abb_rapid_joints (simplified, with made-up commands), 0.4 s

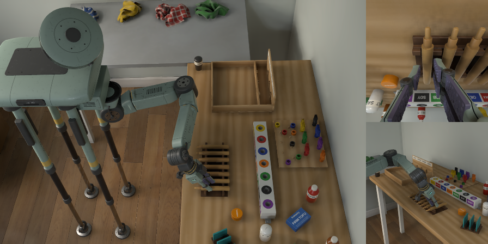R joints -11 102 89 110 107 91 81, 676 -327 60, 48 0 -88, 1 100 0, 24. Torso joints 613. Base. Camera 718 -1300 1680, -8 63 -77, 100 4 -7
MoveAbsJ [-11.4,101.9,88.8,110.3,106.8,91.3,81.5], v10, fine, tool0;
g_MoveTo 24.2;
Set_torso [613.3];
Set_base [0.0,0.0,0.0];

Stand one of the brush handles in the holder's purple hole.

MoveAbsJ [-11.4,100.6,90.9,109.1,108.7,89.5,82.0], v60, fine, tool0;
g_MoveTo 10.3;
Set_base [-0.1,-0.2,0.0];
